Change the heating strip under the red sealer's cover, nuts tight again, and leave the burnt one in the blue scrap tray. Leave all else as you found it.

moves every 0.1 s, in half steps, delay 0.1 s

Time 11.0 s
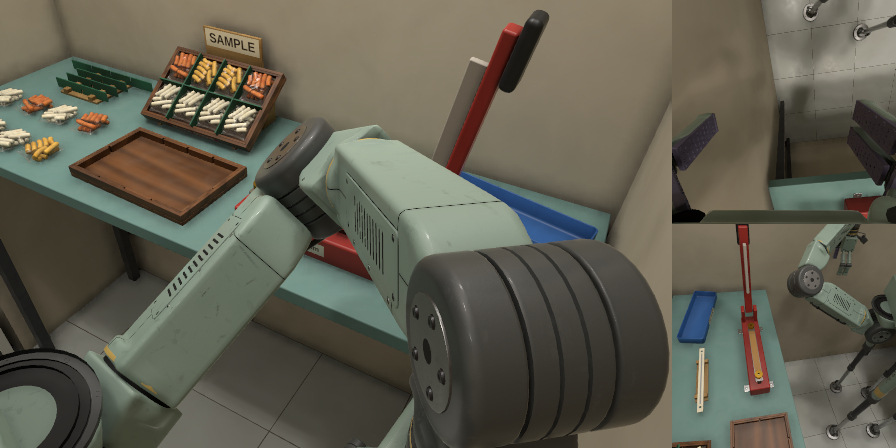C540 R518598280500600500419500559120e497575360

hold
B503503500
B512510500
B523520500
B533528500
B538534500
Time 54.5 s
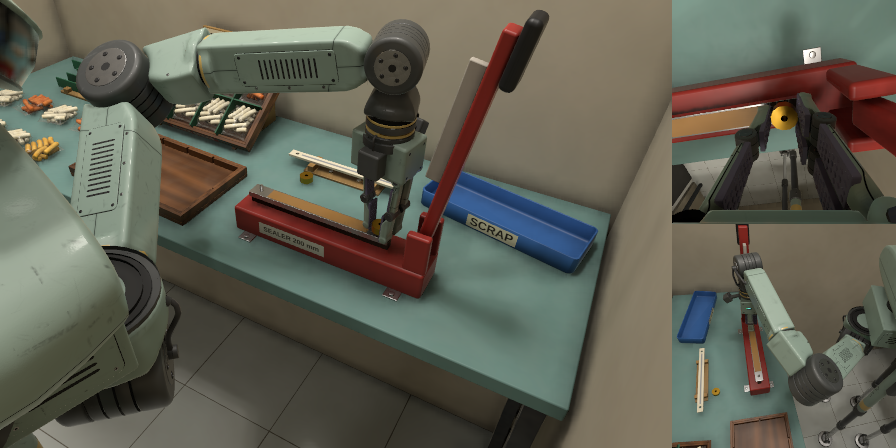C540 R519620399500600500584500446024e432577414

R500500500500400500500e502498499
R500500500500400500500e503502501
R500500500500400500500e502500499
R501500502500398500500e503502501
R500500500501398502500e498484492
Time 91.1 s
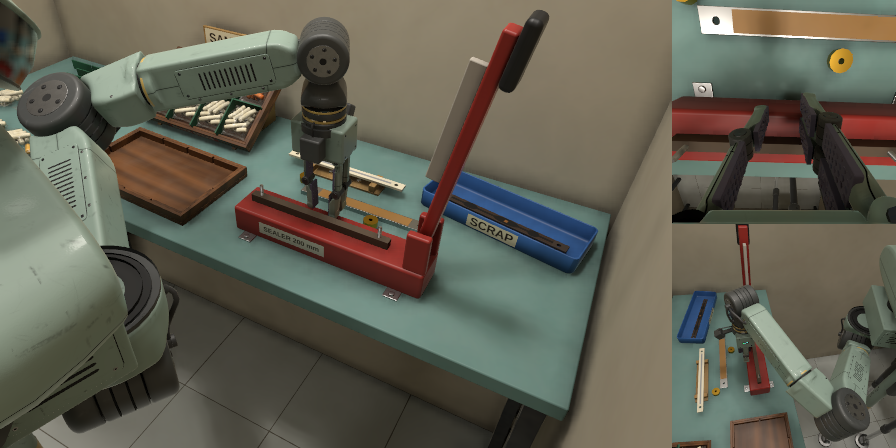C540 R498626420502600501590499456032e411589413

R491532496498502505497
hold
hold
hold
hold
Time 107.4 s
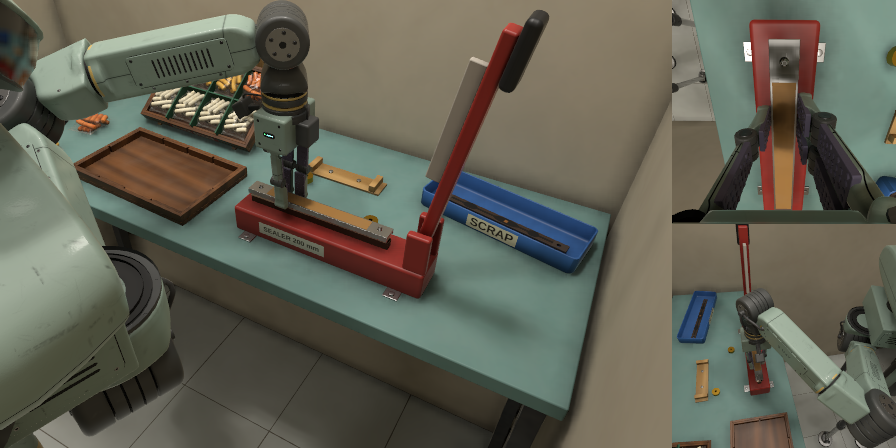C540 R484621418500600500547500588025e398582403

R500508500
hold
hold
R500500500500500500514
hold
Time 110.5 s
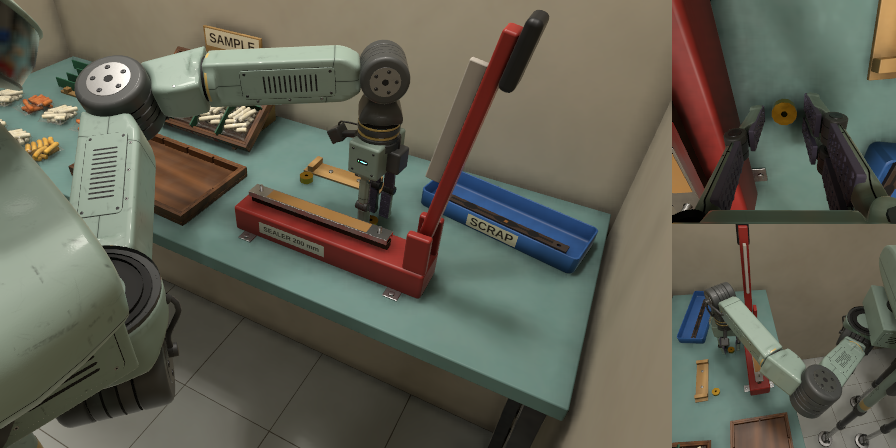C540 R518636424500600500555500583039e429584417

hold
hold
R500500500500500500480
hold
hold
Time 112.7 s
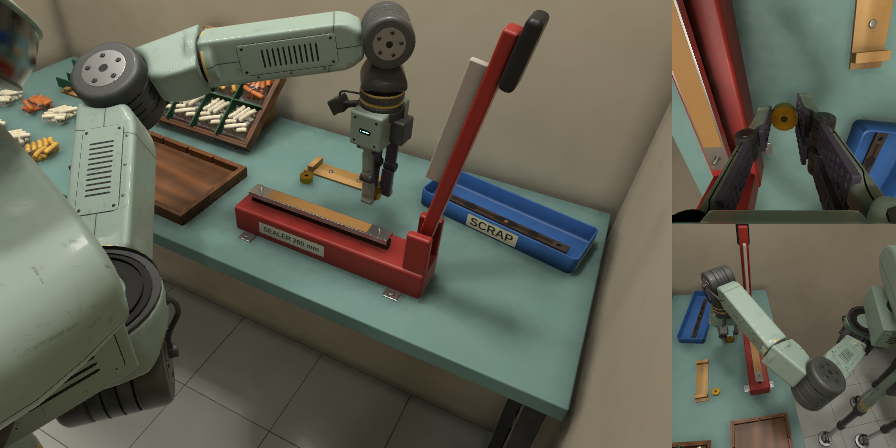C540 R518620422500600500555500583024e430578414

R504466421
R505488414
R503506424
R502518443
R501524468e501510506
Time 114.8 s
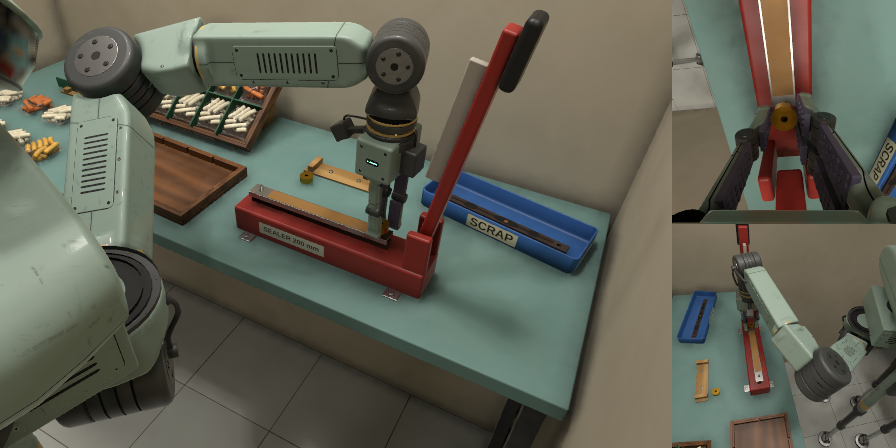C540 R519620399500600500557500582024e431573412

R500502500500600500500
R500502500500602500500e518554527
R500502500500602500500
R500502500500604500500e508526511
R500502500500600500500e505512506
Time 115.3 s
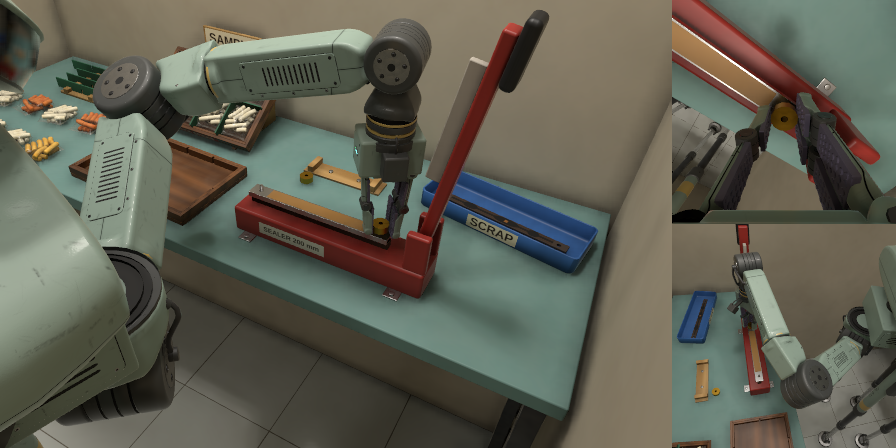C540 R519620399500600500600500506024e435584418

R500502500500602500500e500500500
R500502500500602500500e500500500
R500502500500600500500e499498498
R500502500498600501500e504506503
R500502500498596501510e500498500
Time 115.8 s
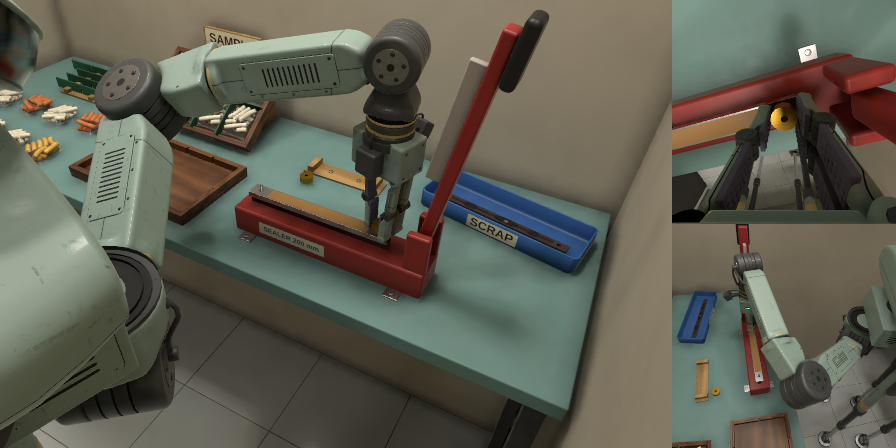C540 R519620399500600500565500424024e435585418

R500502500500564500508
R499500498500520500500
R500500500500466500500
R500498500500422500500
R500498500500400500500
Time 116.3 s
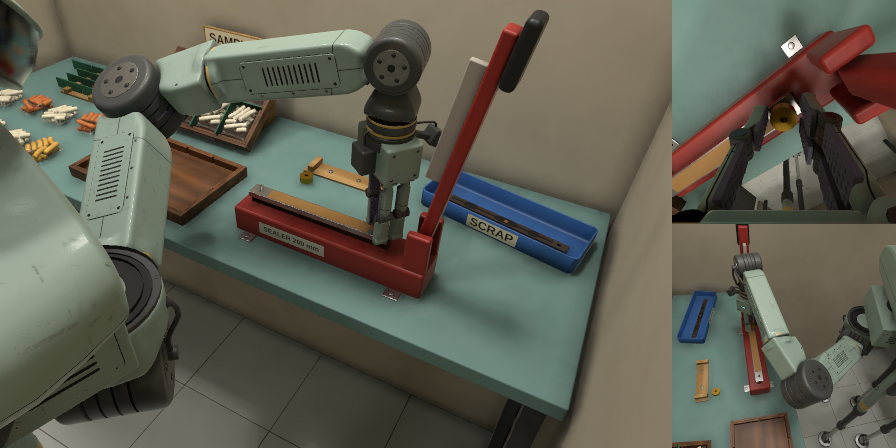C540 R519620399500600500549500413032e435584418

R500498500500398500500e489468483
R500500500500398500500e494482489
R500500500500400500500e500502500
R500498500500398500500e500500500
R500500500500398500500e500500500
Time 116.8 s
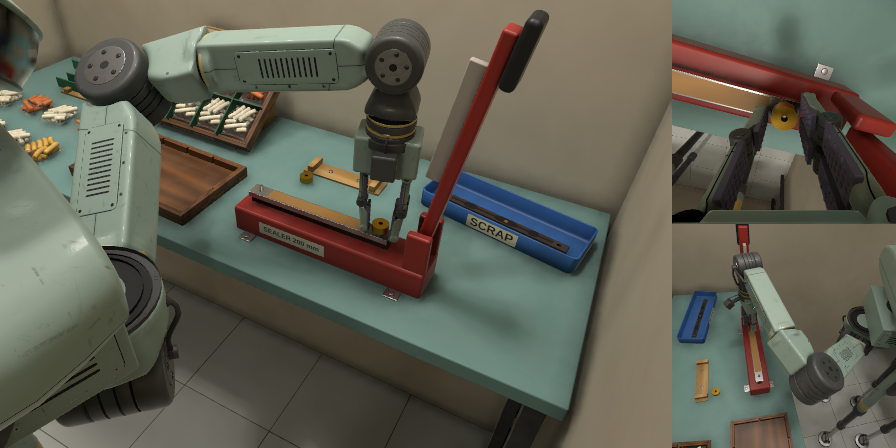C540 R519620399500600500599500487032e432577414

R500500500500398500500e501502502
R500500500500398500500e500500500
R500500500500398500500
R500500500500406500487e490460476
R500498500500438500500e495478487
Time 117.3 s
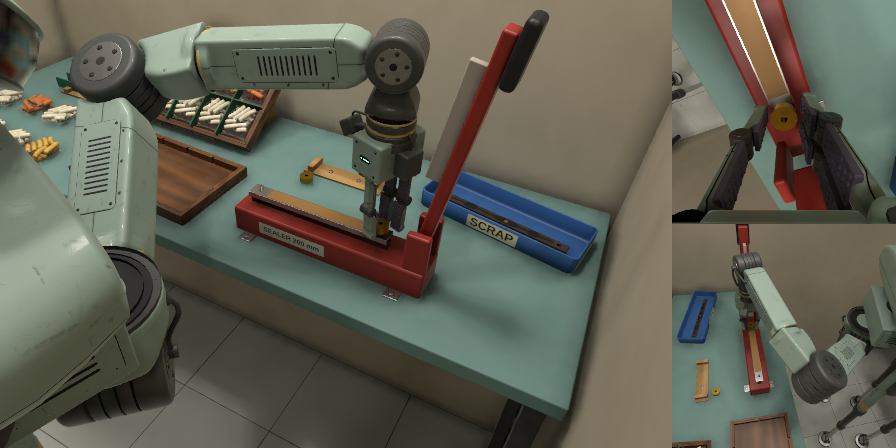C540 R519620399500600500569500572032e432575413

R500500500500474500500e501504502
R500500500500496500500
R500500500500510500500
R500500500500544500492
R500500500500580500500e513542525
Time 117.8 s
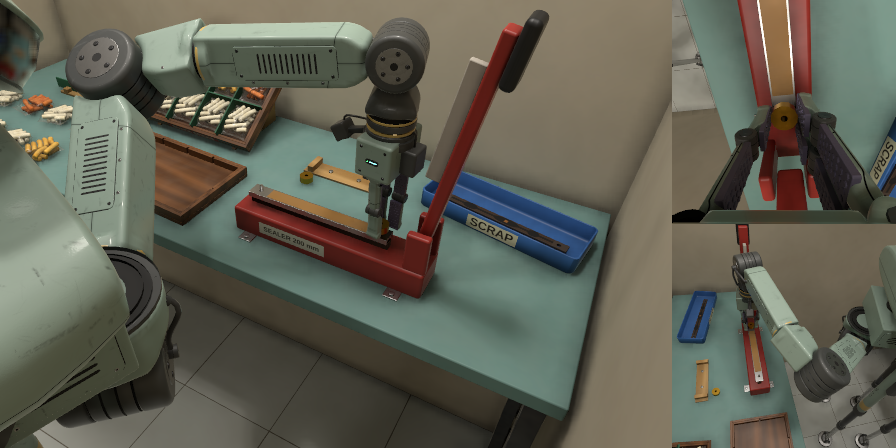C540 R519619399500600500559500581024e431574412

R500500500500598500500
R500500500500600500500
R500500500500600500500
R500500500500600500500e508526511
R500500500500602500500e501504502
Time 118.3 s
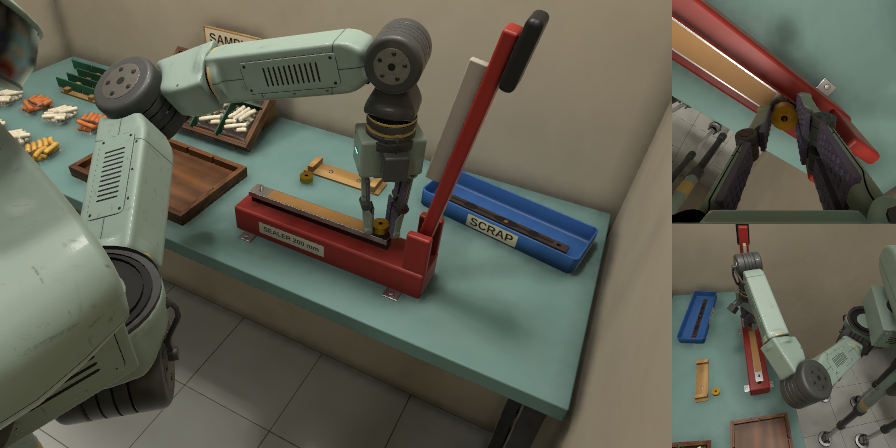C540 R519619399500600500600500506024e435585418

R500500500500602500500e495492496
R500500500500600500500e499498498
R500500500500600500500e500500500
R500500500498600501500e501504502
R500500500498596501510e496492497
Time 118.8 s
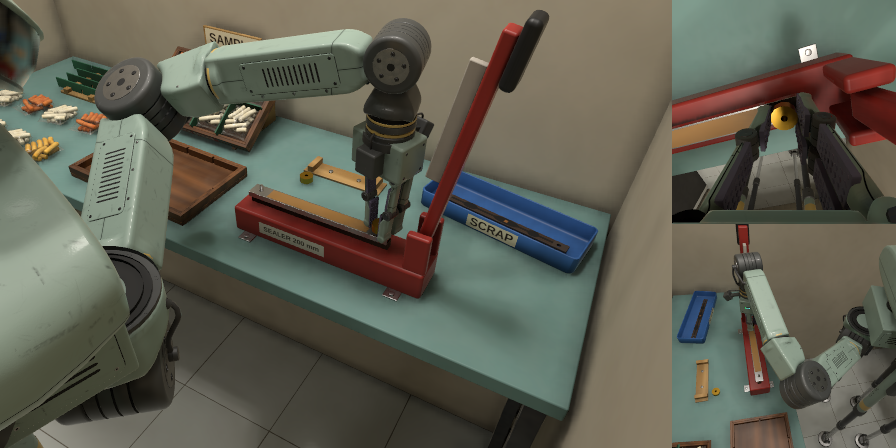C540 R519620399500600500565500424024e435585418

R500500500500564500508e495488496
R499500498500522500500
R500502500500466500500
R500500500500422500500
R500498500500402500500
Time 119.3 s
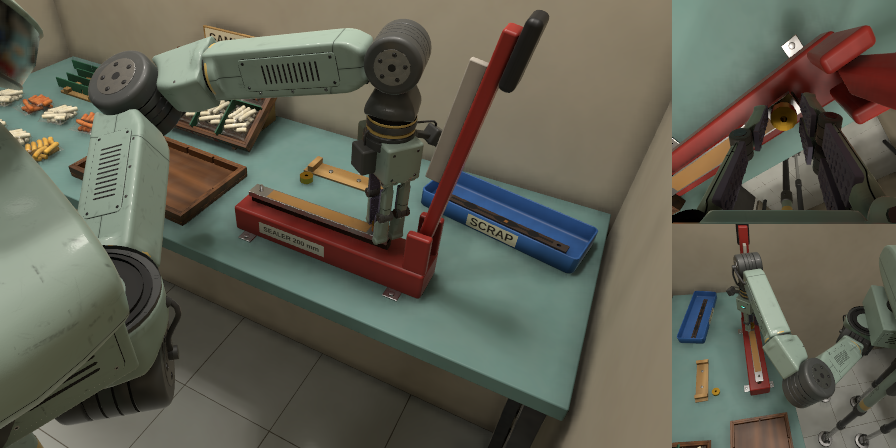C540 R519620399500600500550500413032e434582417

R500500500500400500500e491476487
R501500502500396500500e495492494
R500500500500398500500e500502500
R500500500500398500500e499504503
R499500498500398500500e498500501
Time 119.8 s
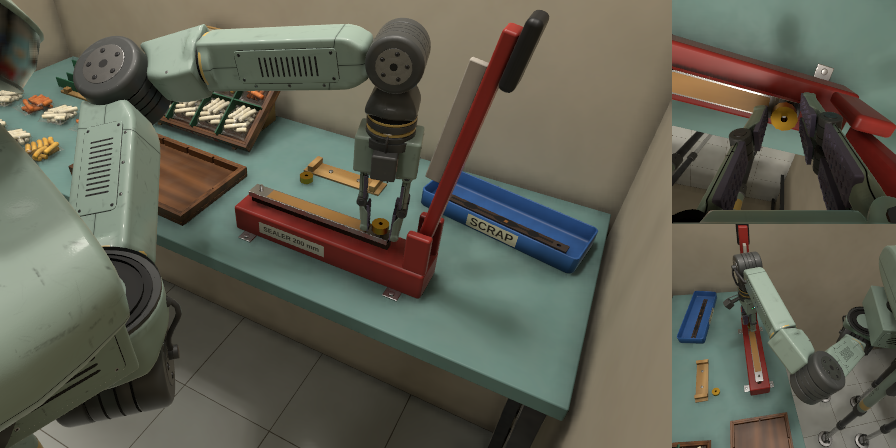C540 R519619399500600500599500487032e432576414

R500500500500396500500e501502502
R500500500500398500500e497490495
R500500500500400500500e496488493
R500500500500404500487e496488493
R500500500500438500500
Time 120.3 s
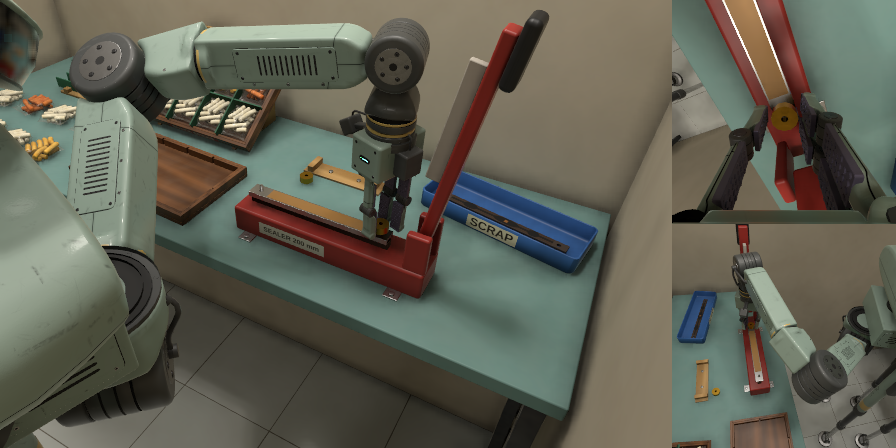C540 R519620399500600500570500572032e432575413

R500500500500474500500
hold
R500500500500510500500
R500500500500544500500e508528516
R500500500500580500492
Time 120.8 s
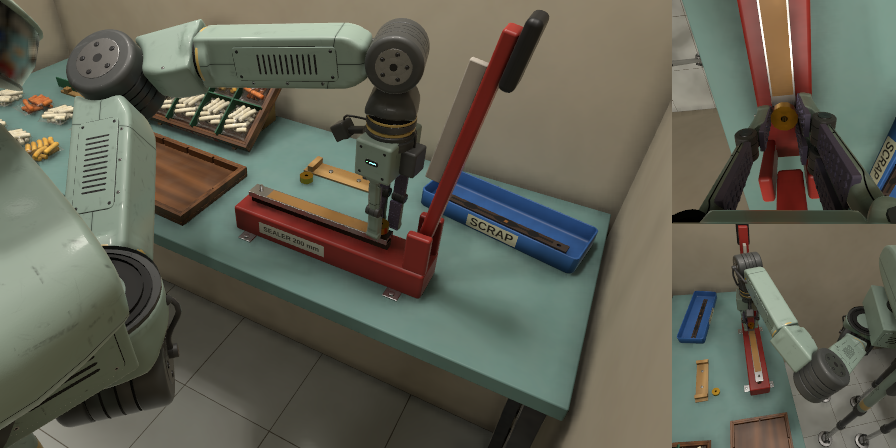C540 R519620399500600500559500581024e431574412

R500500500500598500500
R500500500500600500500
R500500500500600500500e512530514
R500500500500600500500e506518508
R500500500500602500500e501506502
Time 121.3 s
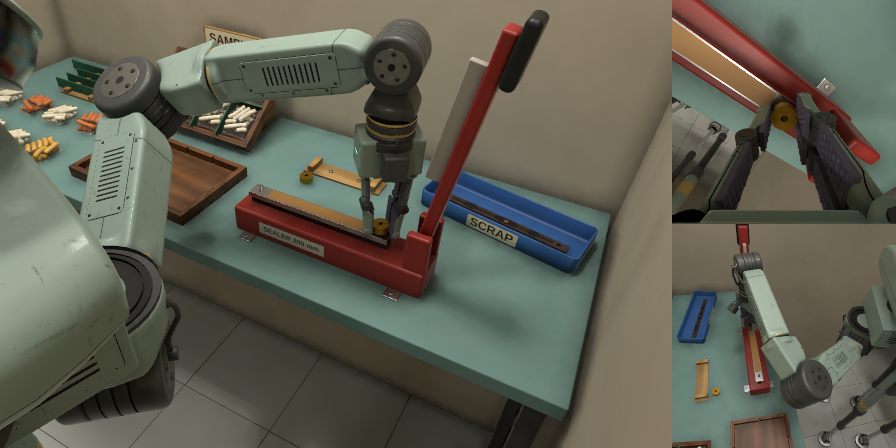C540 R519620399500600500600500506024e435584418

R500500500500602500500e501504502
R500500500500600500500e496494497
R500500500500600500500e501504502
R500500500498602501500e500500500
R500500500498594501500
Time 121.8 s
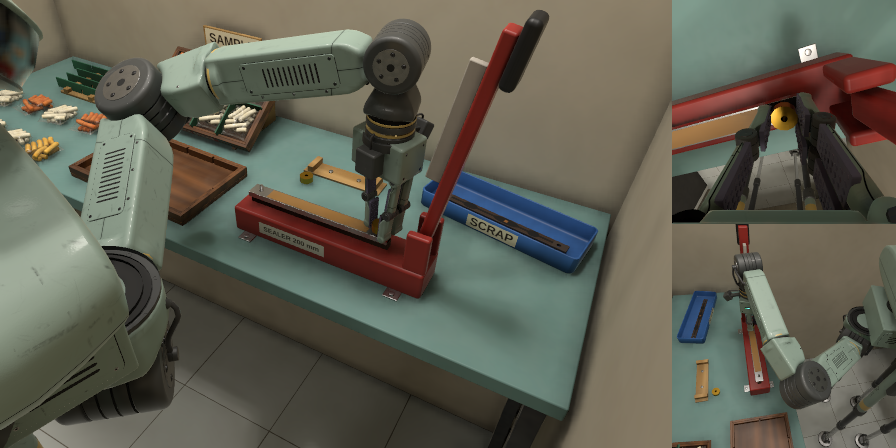C540 R519620399500600500557500418024e435585418

R500500500500558500500e504508503
R500500500500522500500
hold
hold
R500500500500502500510
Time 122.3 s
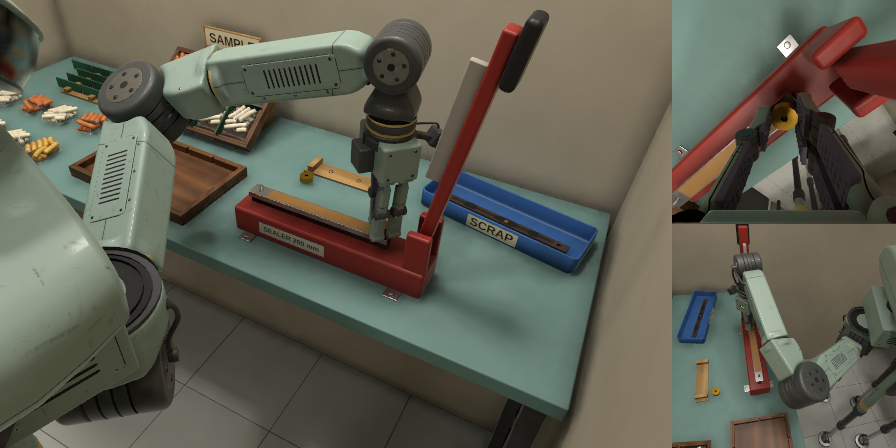C540 R519620399500600500533500406024e436586419

R500500500500498500508
R500500500500462500500
R499500498500422500500
R499500498500402500500
R500500500500400500500
